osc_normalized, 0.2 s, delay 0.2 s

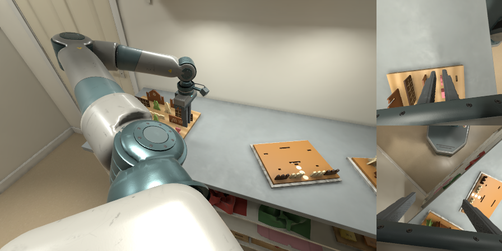R 600 -25 300, 0 0 -100, 0 100 0, 128. L 270 593 110, 0 -1 -100, -72 -69 1, 18. Base. Head 69 43. Camera 84 80 602, 26 68 -68, 93 -36 0

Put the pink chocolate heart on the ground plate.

[0.000, 0.000, 0.000, 0.000, 0.000, 0.000, -1.00, -0.020, 0.025, -0.032, 0.006, -0.006, -0.010, 0.72, 0.000, 0.000, 0.000, 0.000, 0.000]
